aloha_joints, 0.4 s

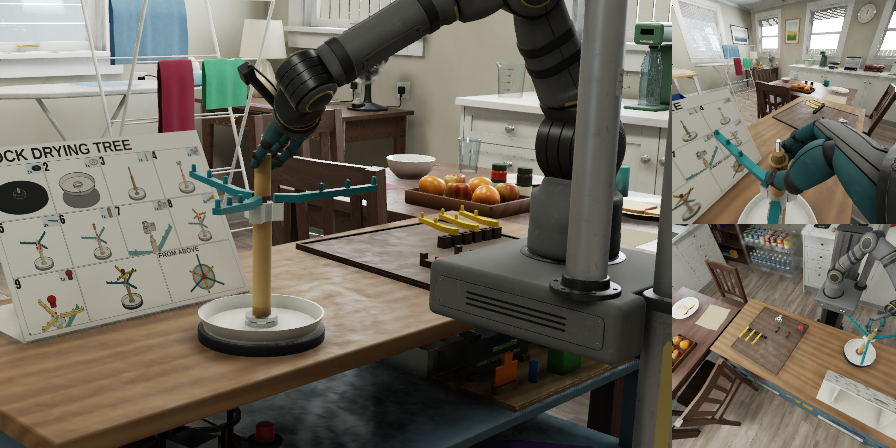R joints -87 24 -26 100 -47 72 173, 391 307 265, 66 17 -73, 26 -96 1, 18, tips 13 23 104, 18 53 105, 4 53 105. Torso joints 579. Base. Camera -729 1270 495, 69 -69 -21, -70 -71 2
[-1.519, 0.419, -0.457, 1.745, -0.814, 1.258, 3.012, 0.22, 0.013, 0.023, 0.104, 0.018, 0.053, 0.105, 0.004, 0.053, 0.105, 0.579, 0.000, 0.000, 0.000]

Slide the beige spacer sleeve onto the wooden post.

[-1.590, 0.454, -0.547, 1.753, -0.773, 1.217, 3.006, 0.04, 0.013, 0.031, 0.103, 0.018, 0.049, 0.104, 0.004, 0.049, 0.104, 0.579, 0.000, 0.000, 0.000]
